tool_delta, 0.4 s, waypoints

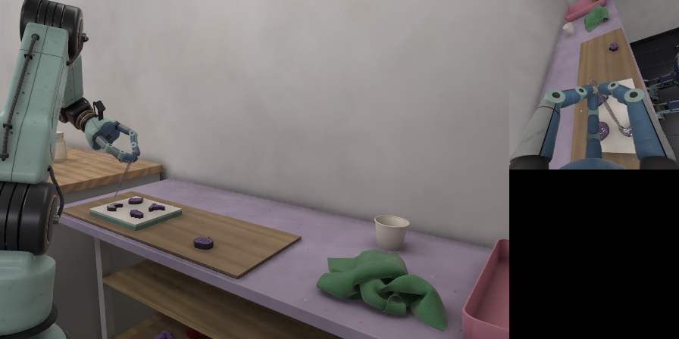R -311 190 991, 80 47 -38, -60 71 -37, 7, tips 0 -10 145, 14 8 146, -8 2 144. Camera 357, 0 22 98, 100 -1 0

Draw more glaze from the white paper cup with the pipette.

R500496506500500500493t500503498i490495495m506499497
